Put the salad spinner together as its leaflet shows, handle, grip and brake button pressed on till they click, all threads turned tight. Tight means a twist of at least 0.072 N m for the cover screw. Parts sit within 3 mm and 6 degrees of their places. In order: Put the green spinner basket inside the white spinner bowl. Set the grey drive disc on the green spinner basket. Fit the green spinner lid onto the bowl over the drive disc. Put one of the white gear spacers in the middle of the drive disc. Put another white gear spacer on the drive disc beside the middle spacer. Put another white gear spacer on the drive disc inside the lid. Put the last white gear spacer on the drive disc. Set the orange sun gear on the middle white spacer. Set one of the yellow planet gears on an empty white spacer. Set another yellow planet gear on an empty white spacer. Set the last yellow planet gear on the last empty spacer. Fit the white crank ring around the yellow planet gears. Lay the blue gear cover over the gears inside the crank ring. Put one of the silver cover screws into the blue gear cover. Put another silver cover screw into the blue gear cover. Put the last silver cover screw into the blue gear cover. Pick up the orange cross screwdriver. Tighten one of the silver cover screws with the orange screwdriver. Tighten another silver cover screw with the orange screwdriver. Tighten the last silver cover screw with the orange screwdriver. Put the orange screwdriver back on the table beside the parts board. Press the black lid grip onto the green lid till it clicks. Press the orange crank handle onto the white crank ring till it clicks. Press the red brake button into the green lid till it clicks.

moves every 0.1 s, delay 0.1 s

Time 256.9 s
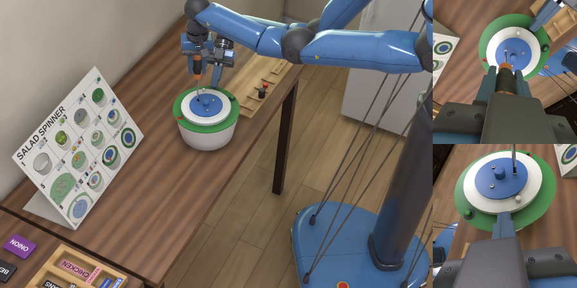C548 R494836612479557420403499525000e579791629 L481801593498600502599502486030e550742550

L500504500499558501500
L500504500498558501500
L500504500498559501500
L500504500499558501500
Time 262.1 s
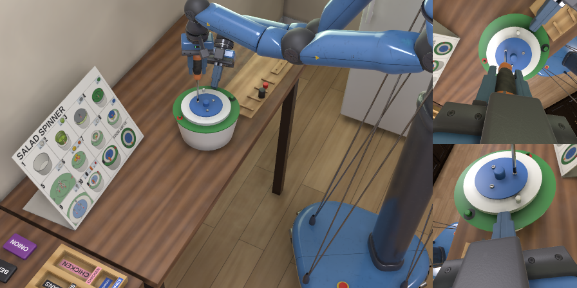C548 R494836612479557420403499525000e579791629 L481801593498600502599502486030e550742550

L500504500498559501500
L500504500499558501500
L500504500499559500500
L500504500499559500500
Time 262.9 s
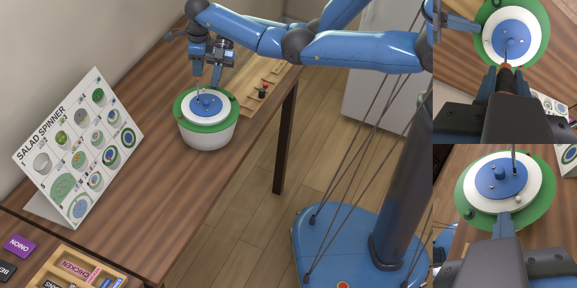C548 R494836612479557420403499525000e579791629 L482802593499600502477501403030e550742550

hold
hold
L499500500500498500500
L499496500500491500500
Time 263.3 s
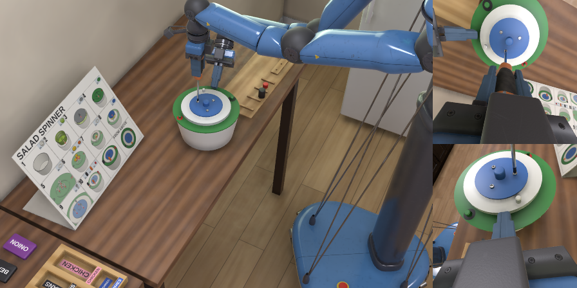C548 R494836612479557420403499525000e579791629 L482802593499600502472501404030e550741550

L499496501500472499500
L498498501501454499500
L498499501501446500500
L498500500501444499500
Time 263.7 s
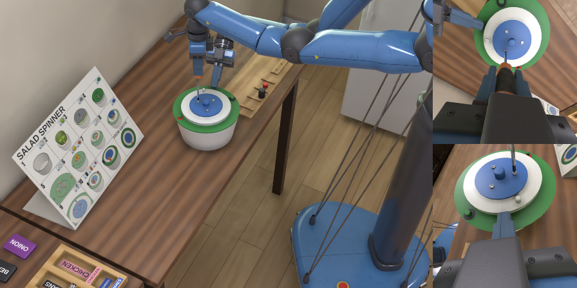C548 R494836612479557420403499525000e579791629 L482800593499600502522502402030e551742550

L498500501501443499500
L498500500500443499500
L499500500500443499500
L498500500501443499500
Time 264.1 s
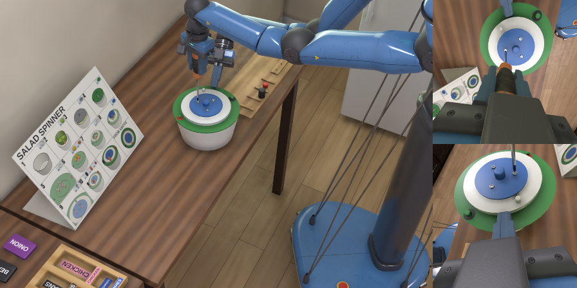C548 R494836612479557420403499525000e579791629 L482800593498600502588502453030e550742550

L499501500501443499500
L499500500501443500500
L499500499501443500500
L499500499501443499500
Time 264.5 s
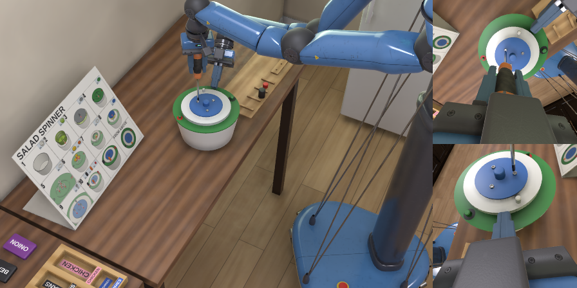C548 R494836612479557420403499525000e579791629 L482800593497600501593502537030e551743550

L499501499501443499500
L499501500501443499500
L499500500501444499500
L499499500501443499500
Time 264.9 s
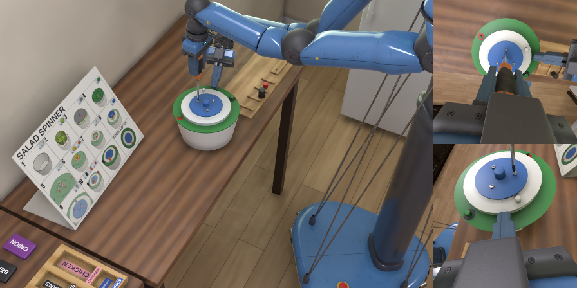C548 R494836612479557420403499525000e579791629 L482800592498600501532500595030e551742550

L500500499501443499500
L500501500501443499500
L500501500501443499500
L500500501501443499500
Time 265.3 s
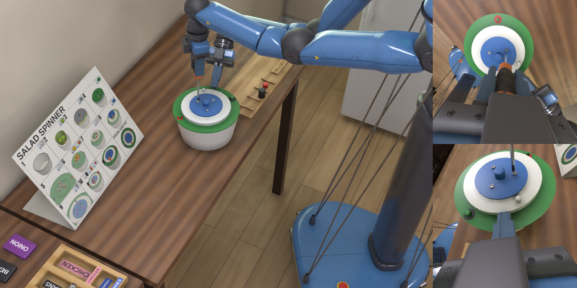C548 R494836612479557420403499525000e579791629 L482800592499600500449499586030e550742550

L500500500501443499500
L500500501500447500500
L500505501500467500500
L499508501500493500500
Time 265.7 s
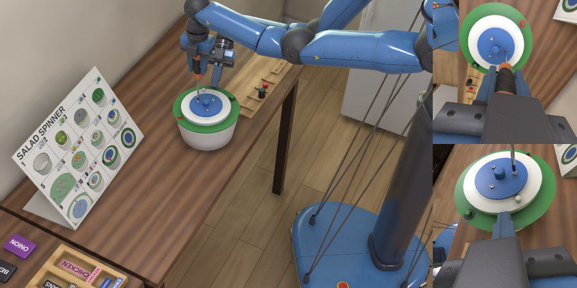C548 R494836612479557420403499525000e579791629 L482801592499600500403499524030e551742550

L499506500500522500500
L499504499500546500500
L499504500499556500500
L498504500499558500500
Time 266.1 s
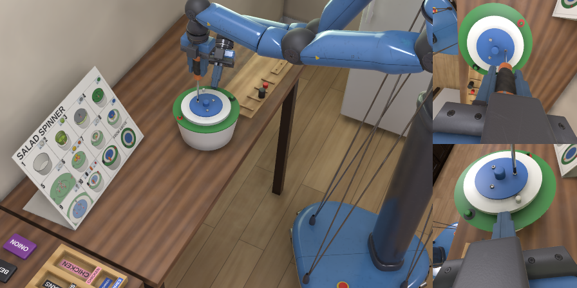C548 R494836612479557420403499525000e579791629 L482802592498600501421498561030e551743550

L498504500499559500500
L499504501499559500500
L499504501498558500500
L499504501498558500500
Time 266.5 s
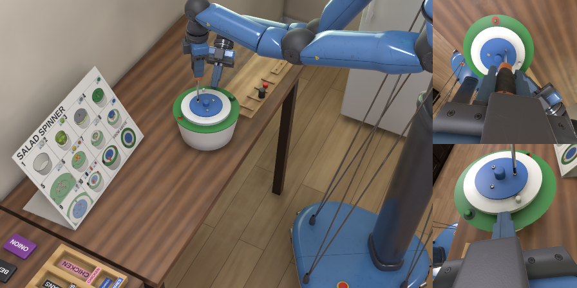C548 R494836612479557420403499525000e579791629 L482802592498600501485499599030e551742550

L499504500499559500500
L499504500499559500500
L499504501499559500500
L500504501498558500500
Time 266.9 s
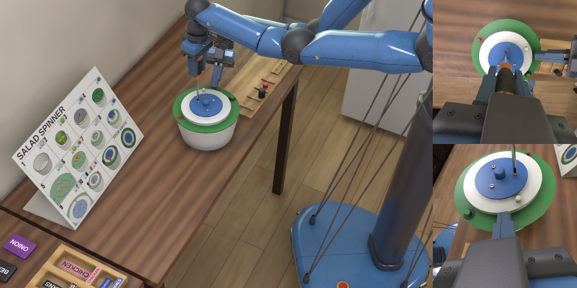C548 R494836612479557420403499525000e579791629 L481802593497600501566501575030e551742550

L500504501499558500500
L500504500499559500500
L500504500499559501500
L501504500499559501500
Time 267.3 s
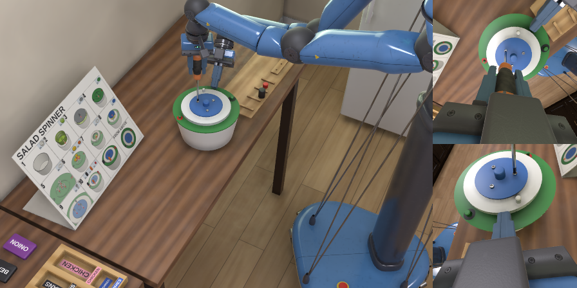C548 R494836612479557420403499525000e579791629 L481802593498600502599502486030e550742550

L500504500498559501500
L500504500498559500500
L500504500499558500500
L500504500499558500500
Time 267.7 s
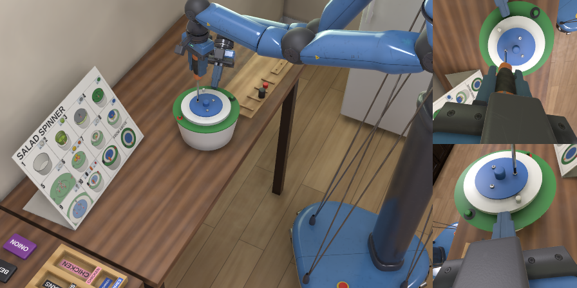C548 R494836612479557420403499525000e579791629 L482802593499600502553503415030e550742550

L500504499499559501500
L500504499499555501500
L500504500499534500500
L499504500499512500500
